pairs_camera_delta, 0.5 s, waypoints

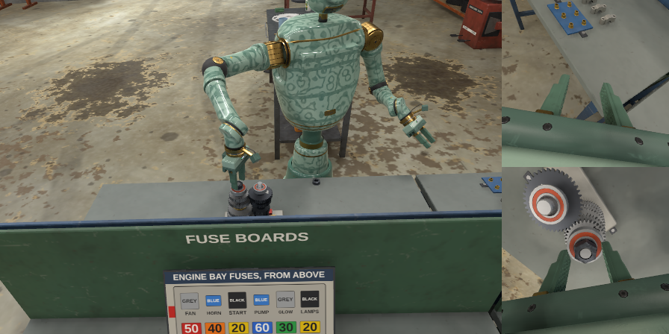R -44 50 1241, 5 81 59, -43 55 -71, 45. L 780 -106 1563, 64 76 -11, -66 46 -60, 45. Base. Camera 1018, -5 -80 -60

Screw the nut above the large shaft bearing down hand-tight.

R: position x=+0 y=+1 z=+1 rotation rx=-3.1 ry=-50.6 rz=-37.2 | L: position x=+0 y=+0 z=+0 | base forward=+0 left=+0 turn_left=+0.0
